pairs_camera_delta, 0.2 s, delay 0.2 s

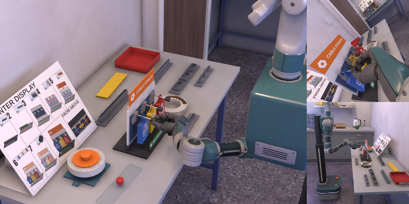R 11 67 1659, -84 -14 53, 53 -47 71, 8, tips 14 35 124, 23 58 125, 7 58 126, -10 43 55, -22 42 51. Base. Camera 1893, 0 -84 -55

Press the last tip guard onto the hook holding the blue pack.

position x=-10 y=-7 z=+1 rotation rx=-1.4 ry=+1.3 rz=-2.0 grip=-8 thumb thumb_x=+1 thumb_y=+10 thumb_z=-3 index index_x=-1 index_y=-5 index_z=-2 middle middle_x=+0 middle_y=-5 middle_z=-2 ring ring_x=+0 ring_y=+0 ring_z=+0 little little_x=+0 little_y=+0 little_z=+0
